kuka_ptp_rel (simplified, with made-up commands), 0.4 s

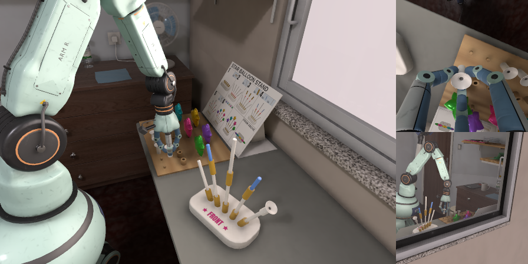R joints 1 20 128 -16 25 -36, 353 -36 98, -1 -12 -99, 64 76 -10, 12, tips 0 -16 147, 12 7 147, -11 6 147. Torso joints 258. Base. Camera -148 -546 652, 66 51 -56, 62 -78 3

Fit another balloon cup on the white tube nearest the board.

PTP_REL {A1 2.28, A2 -7.19, A3 0.17, A4 -14.80, A5 11.75, A6 7.96}
GRIP(0.1)
SET_thumb({thumb_x 0.0, thumb_y 1.6, thumb_z -0.8})
SET_index({index_x -1.8, index_y -2.3, index_z -1.5})
SET_middle({middle_x 1.5, middle_y -1.2, middle_z -1.5})
